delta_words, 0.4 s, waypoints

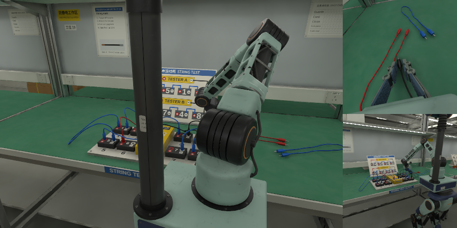R 334 483 923, 71 70 6, 9 0 -100, 20. Base. Camera 1357, 0 37 93, 100 1 0

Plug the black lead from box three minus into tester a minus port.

R right 2 down 4 tipaway 0 close 10
